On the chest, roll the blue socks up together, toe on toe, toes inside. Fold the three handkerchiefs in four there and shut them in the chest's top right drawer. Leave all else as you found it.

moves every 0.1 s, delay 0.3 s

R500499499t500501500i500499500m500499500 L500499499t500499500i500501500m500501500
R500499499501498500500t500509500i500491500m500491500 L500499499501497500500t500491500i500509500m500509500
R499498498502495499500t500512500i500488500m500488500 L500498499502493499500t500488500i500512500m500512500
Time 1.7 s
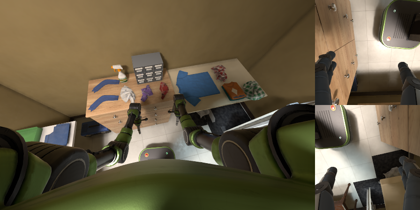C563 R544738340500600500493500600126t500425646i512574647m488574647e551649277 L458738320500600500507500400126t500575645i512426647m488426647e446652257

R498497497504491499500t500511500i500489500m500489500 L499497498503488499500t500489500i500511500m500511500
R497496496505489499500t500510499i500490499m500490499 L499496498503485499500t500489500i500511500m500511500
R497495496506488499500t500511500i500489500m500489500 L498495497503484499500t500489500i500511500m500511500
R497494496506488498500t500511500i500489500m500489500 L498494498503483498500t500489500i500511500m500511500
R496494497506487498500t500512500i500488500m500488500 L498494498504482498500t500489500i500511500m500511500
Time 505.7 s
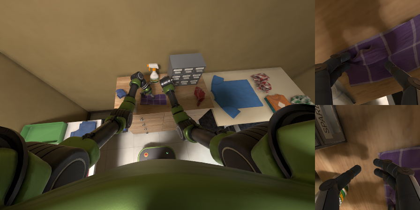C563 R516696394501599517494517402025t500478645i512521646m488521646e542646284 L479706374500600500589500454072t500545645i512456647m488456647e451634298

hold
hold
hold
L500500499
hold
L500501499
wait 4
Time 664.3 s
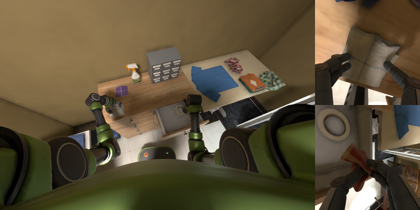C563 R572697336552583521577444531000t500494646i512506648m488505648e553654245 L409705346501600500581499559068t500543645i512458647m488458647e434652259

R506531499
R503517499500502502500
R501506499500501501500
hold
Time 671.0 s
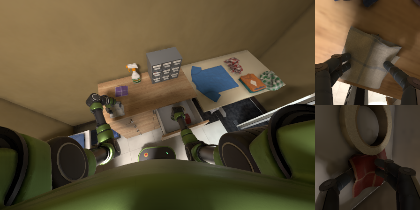C563 R559745340559578520574438525028t500477645i512523646m488523646e552654257 L409706346501600500581499559068t500543645i512458647m488458647e434652259

R499461482497500509500t500503499
R507454483497500509500t500505498
R513455487497500508500t500505499
R515462491498500507500
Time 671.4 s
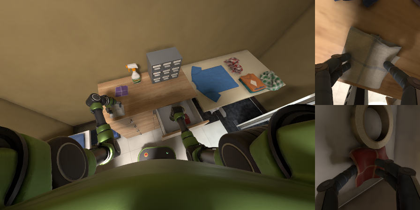C563 R554741337554582518578443526035t500470647i512523646m488523646e553654252 L409706346501600500581499559068t500543645i512458647m488458647e434652259

R511475494
R507486497
L500499499
hold
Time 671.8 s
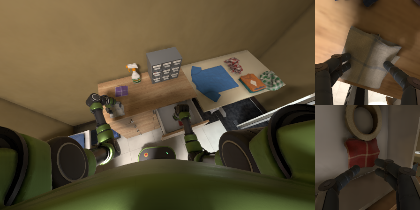C563 R557726332546588516583452528030t500476646i512523646m488523646e554654244 L409706346501600500581499559068t500543645i512458647m488458647e434652259

hold
hold
R504504502498500505500t500492500i500508500m500509500
R507508504497500509500t500483500i500517500m500517500
R511513506495500514500t500483499i500517500m500517500
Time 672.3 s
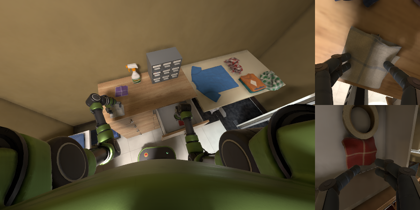C563 R558724332545588515584453528030t500476646i512523646m488523646e554654243 L409706346501600500581499559068t500543645i512458647m488458647e434652259

R512517506494500516500m500511500
R513521507494500518500t500495500i500505500
R513524506494500518500
R513527506494500518500
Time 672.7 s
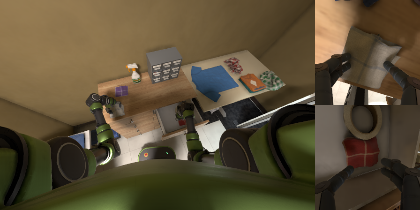C563 R560727333536593512588462529060t500460645i512538646m488538647e554654246 L409706346501600500581499559068t500543645i512458647m488458647e434652259

R513529505495500517500
R511530503495501515500
R508530502496501513500
R505529501497500510500
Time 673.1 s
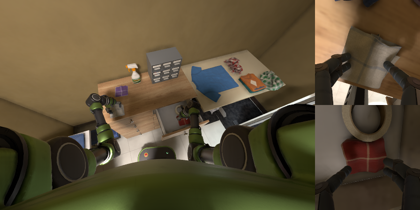C563 R563735335517598505593482531066t500457646i512541646m488541647e555654254 L409706346501600500581499559068t500543645i512458647m488458647e434652259

R502526500498500508500
R501518499
hold
hold
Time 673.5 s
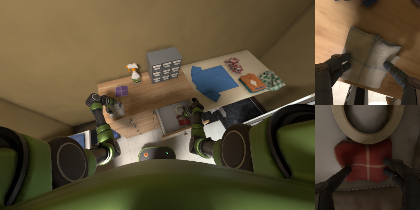C563 R565745336503600501595497531066t500457646i512541646m488541647e558652264 L409706346501600500581499559068t500543645i512458647m488458647e434652259

Rt500501500
hold
hold
hold
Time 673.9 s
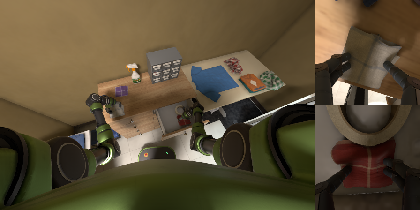C563 R566748336500600500595500531066t500457646i512540646m488541646e560652268 L409706346501600500581499559068t500543645i512458647m488458647e434652259

hold
R500501499i500501501m500501501
hold
R500500499
Ri500501500
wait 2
R504501497i500501500m500501500
R508501495t500500499
R511501493499500501500
R513501492
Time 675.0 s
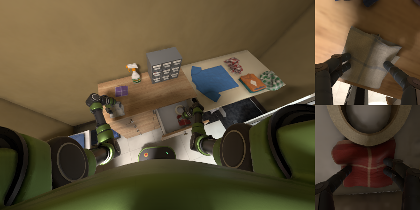C563 R565747336500600500595499531066t500458646i512541647m488541647e560652268 L409706346501600500581499559068t500543645i512458647m488458647e434652259

R514501491t500500501
R514501491t500500501
R514501491
R512501492i500502500m500502501
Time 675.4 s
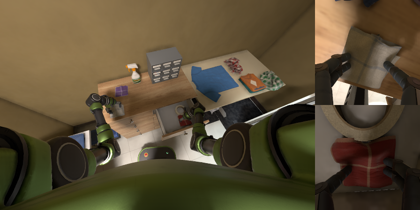C563 R568748335500600500595500531065t500458645i512541647m488540647e560652268 L409706346501600500581499559068t500543645i512458647m488458647e434652259

R509501494
hold
Ri500501500m500502500
hold
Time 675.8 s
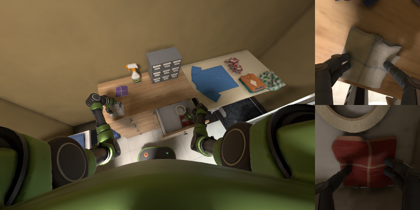C563 R572748333500600500595500531066t500458646i512541647m488540647e561652267 L409706346501600500581499559068t500543645i512458647m488458647e434652259

Rm500503500
hold
R501499498500500500500i500500499
R500488498501500498500
R498476498502500495500
R495465498503499491500i500499501m500500501
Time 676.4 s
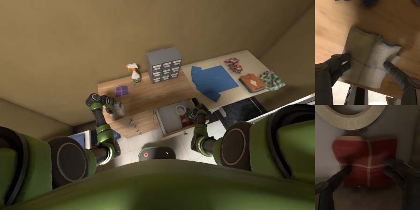C563 R573748332500600500595500531066t500458646i512542647m488541646e561652267 L409706346501600500581499559068t500543645i512458647m488458647e434652259

R492459498505497487500m500499500
R487458498506496484500m500498500
R484459498507496482500
R481463499507496482500
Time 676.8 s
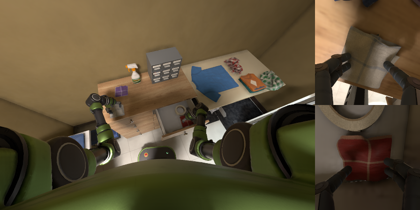C563 R573741331506600502595494532067t500458646i512542646m488543647e558653261 L409706346501600500581500559068t500543645i512458647m488458647e434652259

R480468499506496484500
R485478499505497489500
hold
hold
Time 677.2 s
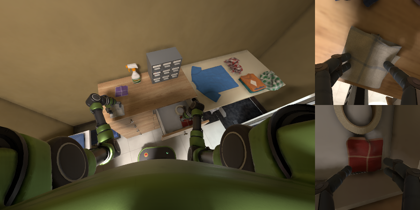C563 R568728332525596509590474535066t500458646i512541647m488542647e554654250 L409706346501600500581499559068t500543645i512458647m488458647e434652259

hold
hold
hold
hold
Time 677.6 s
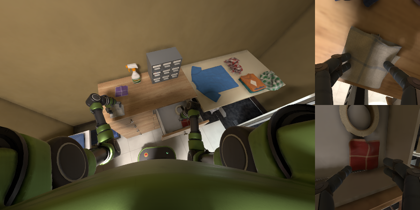C563 R565724332531594513587466536066t500458646i512541647m488542647e553654246 L409706346501600500581499559068t500543645i512458647m488458647e434652259

R500500499
R500501499
hold
hold
R500500500
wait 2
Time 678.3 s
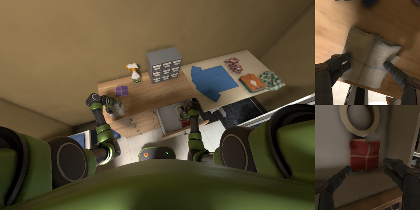C563 R565724332531594513587466536066t500458646i512541647m488542647e553654245 L409706346501600500581499559068t500543645i512458647m488458647e434652259

hold
L500501499
hold
L500502499
L500502499
L501502499
hold
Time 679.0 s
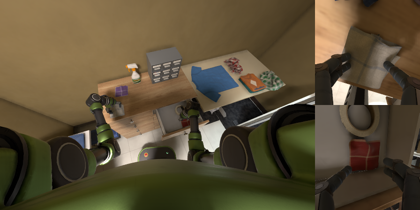C563 R565724332531594513587466536066t500458646i512541647m488542647e553654246 L409706346501600500581499559068t500543645i512458647m488458647e434652259

hold
hold
L500500499
hold
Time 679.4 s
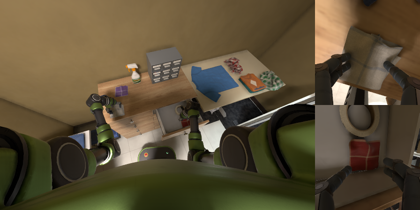C563 R565724332531594513587466536066t500458646i512541647m488542647e553654246 L409707346501600500581499559068t500543645i512458647m488458647e434652259

L500501499m500501500
L500502499
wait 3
Li500499500
hold
hold
R496490499501498497500t500508500i500492500m500492500 L504500501
R492481499502495495500t500512500i500488500m500488500 L508500502
R488473499504492492500t500511500i500489500m500488500 L512500503
R486471499505491492500t500506499i500495499m500495499 L514501502
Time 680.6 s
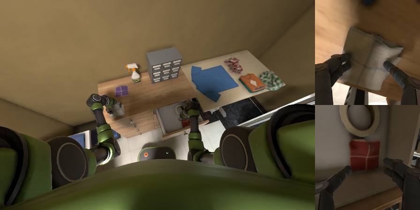C563 R565724332531594513587466536066t500458646i512541647m488542647e553654246 L409708346500600500581500559068t500543645i512458647m488458647e434652259

R484471498505490491500t500503500i500497500m500497500 L515501502
R483471498505490491500t500507499i500495499m500495499 L516501502i500501500
R482473498506490490500t500514497i500489498m500489498 L516500502
R480475498506489490500t500499500i500499500m500499500 L517500502m500502500
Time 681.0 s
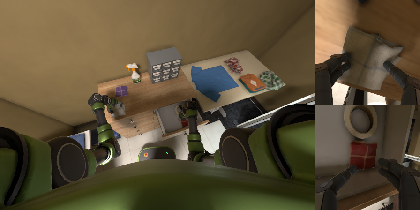C563 R562718332536591518582459540043t500470646i512530647m488530647e554654243 L412708347500600500581500559068t500543645i512457647m488457647e435652259

R478478497506487491500i500503501 L518501502
R476481497506485492500 L518501502
R473483495506482493500 L519501502i500501500
R471484495507480494500i500501500 L520500501
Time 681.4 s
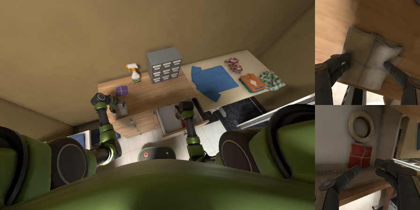C563 R557709332543586528572449546027t500479644i512523646m488523646e555653238 L416707348500600500581500559068t500543645i512457647m488457647e436652259

R469486494507479495500m500501500 L521500500
R467487494507478495500 L521500500
R465489494506478495500 L521500499i500501500
R465491494506477495500 L521500499
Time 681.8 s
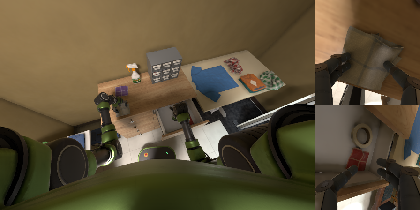C563 R550704331545580539560441553039t500471645i512528647m488527647e558653235 L421708349500600500581500559068t500543645i512458646m488458646e438652258

R465493494506477495500 L520501498
R466496494506477496500 L518501498i500501500
R468498494506477496500 L517500498
R469499495505477497500 L516500498
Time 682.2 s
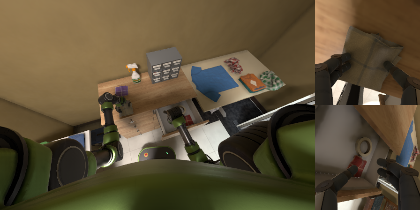C563 R538699330537574557541433562040t500471645i512528647m488528647e562652232 L428707349500600500581500559068t500543645i512458646m488458646e439653256

R469500495505477497500 L515500498
R470500496504478497500 L514500497
R471501495504478497500 L514501497
R472501496504479498500 L513501496
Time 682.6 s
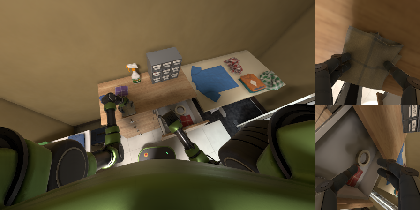C563 R527698329524568569521427565040t500471645i512528647m488528647e566651231 L434708349500600500581500559068t500543645i512458646m488458646e440653255

R473502496504479498500 L512500496
R474502496504480498500 L512500496m500501501
R474503496504481497500 L511500496i500501501
R475503497504482497500 L510500496
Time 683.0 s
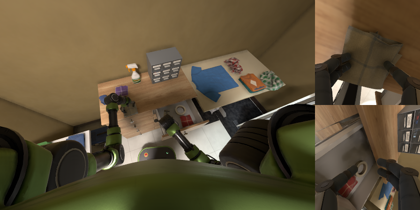C563 R518698328511565575505424565040t500471645i512528647m488528647e569651232 L438708348500600500581500559067t500543645i512458646m488458646e441653253

R477503497503482498500 L509501495
R479503497503484498500 L508501495i500501500
R485502497502488499500 L506501496
Lm500501500
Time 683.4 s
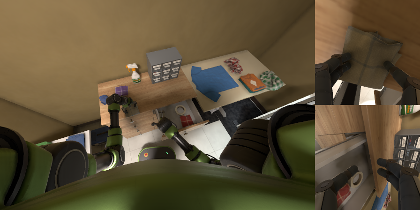C563 R509699327496561579489421561040t500471645i512528647m488528647e570651233 L441707347500600500581500559067t500543645i512458647m488458647e442653252

hold
hold
hold
R489500496501500501500 L500490499
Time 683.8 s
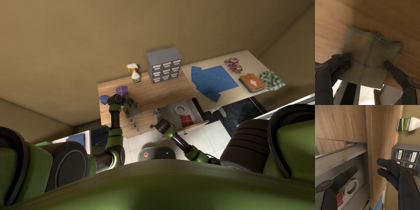C563 R503700327484559579478420556040t500471645i512528647m488528647e570651234 L444707346500600500581500559067t500543645i512458647m488458647e442653251

R478502494503499502500 L499480499i500500499
R467503491504499503500 L498472500
R462504490504498504500 L497470501m500499499
R458505489504498504500 L493472506500498500500i500499500
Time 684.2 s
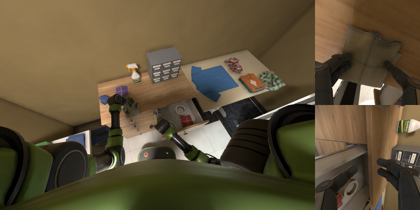C563 R501700327483559579478420555040t500471645i512528647m488528647e570651234 L444706346500600500581500559067t500543645i512459647m488459647e442653251

R456507488504498504500 L487475513500496500500
R453507488505497504500 L478478524500495500500
R453508488505497505500 L471480534500494500500
R454508489505497505500 L466484542500494500500
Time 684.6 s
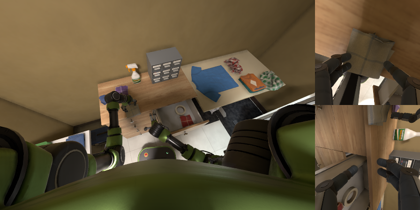C563 R489702324480554581480416551040t500471645i512528647m488528647e569652239 L443698347501600500580499560067t500543645i512458646m488458646e442653252

R457508490505497505500 L464488545500494500500
R462508491505497504500 L465492546500494501500
R466506493505497503500 L468496544500494501500
R471506495504498503500 L471499543500494501500
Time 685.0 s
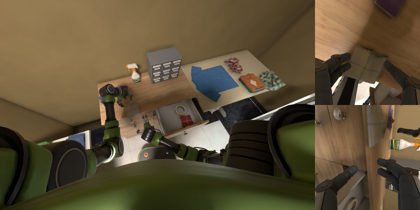C563 R474704321475549584482413546040t500471645i512528647m488528647e563653244 L434692358501600500576499564068t500543645i512458646m488458646e439652262

R474505497504498503500 L472501543501495500500
R476505499 L474502543501495500500
R479505501503499502500 L475503542501495500500
R480504503503499502500 L477503539501495501500
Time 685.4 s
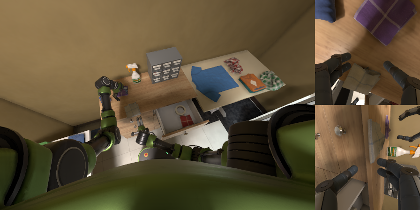C563 R463706319472543586484410540040t500471645i512528647m488528647e557654248 L424691372500600499572500569068t500543645i512458646m488458646e434647276

R483505505503499502500 L479504537501496501500
R485506511504499502500 L482507534501496501500
R487507516505499502500 L485510531
R491505514 L490508521500497500500
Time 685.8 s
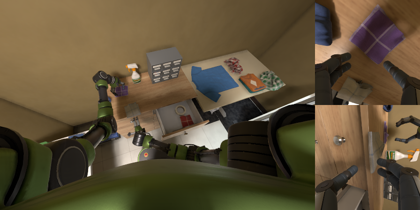C563 R456708319470540587486408537040t500471645i512528647m488528647e552654250 L416692386501600500568500573068t500543645i512458646m488458646e429640289

hold
R499500503 L498501503
hold
hold
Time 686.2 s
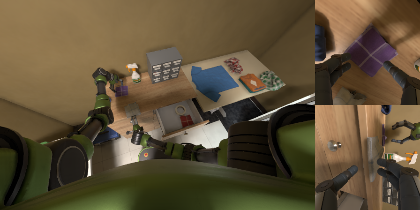C563 R452710324468535588487406533040t500471645i512528647m488528647e547654251 L411695395501600500566500575068t500543645i512458646m488458646e426632299

hold
hold
hold
L501498500
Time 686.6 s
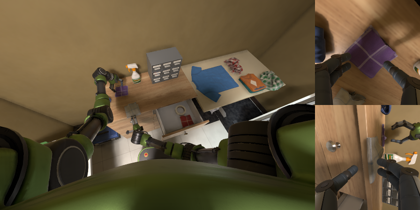C563 R452710324468535588488406533040t500471645i512528647m488528647e546654252 L411696395501600500565500576068t500543645i512458646m488458646e425631300

L502498500
hold
hold
hold
R500498505499500500500
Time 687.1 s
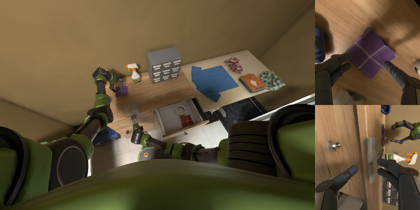C563 R452710324468535588488406533040t500471645i512528647m488528647e546653252 L411696396501600500565500576068t500543645i512458646m488458646e425630300

R498497510496500499500
R496498516493500498500
R495500518491500497500
R495504517491500496500
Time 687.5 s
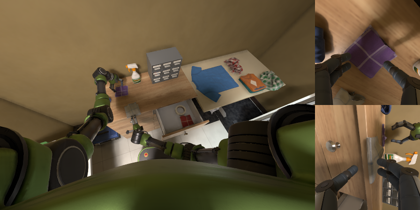C563 R452710325468535588487406533040t500471645i512528647m488528647e546653252 L411696396501600500565500576068t500543645i512458646m488458646e425630300

R496507514492500497500
R498511510
R499512505
R500510502
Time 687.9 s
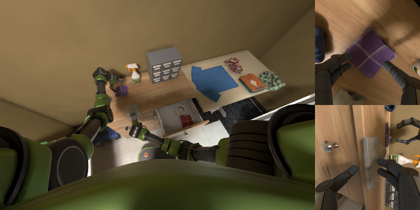C563 R450710331469544584484410541040t500471645i512528647m488528647e542653254 L411696396501600500565500576068t500543645i512458646m488458646e425630300

R500506500
R501503498
R502501496
R503500494501500500500
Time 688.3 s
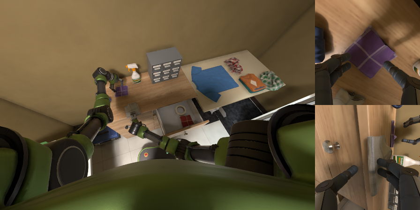C563 R450714333470547583484412544040t500471645i512528647m488528647e539652256 L411696396501600500565500576068t500543645i512458646m488458646e425630300

R503500493502500501500
R503500493503500501500
R503500494503500501500
R502500495
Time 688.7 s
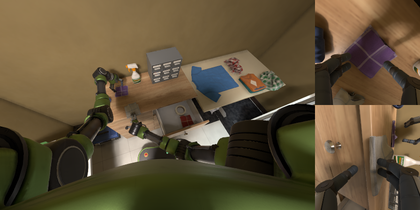C563 R450715332470547583484412544040t500471645i512528647m488528647e539652256 L411696396501600500565500576068t500543645i512458646m488458646e425630300

hold
hold
hold
hold
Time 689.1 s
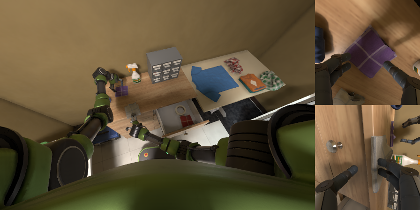C563 R450715330470545584484411542040t500471645i512528647m488528647e540653255 L411696396501600500565500576068t500543645i512458646m488458646e425630300

R501495500499500500500
R501491501
R499491505498500499500
R498493509497500499500
R497498509497500499500
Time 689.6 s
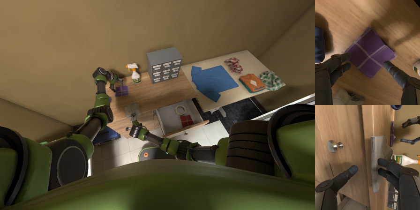C563 R450714330470545584484411542040t500471645i512528647m488528647e541653255 L411696396501600500565500576068t500543645i512458646m488458646e425630300

R498502508497500499500
R499504504
R500505502
hold
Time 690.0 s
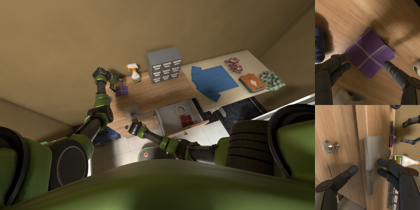C563 R450713332470548583483412545040t500471645i512528647m488528647e539652256 L411696396501600500565500576068t500543645i512458646m488458646e425630300

hold
R501500499
hold
hold
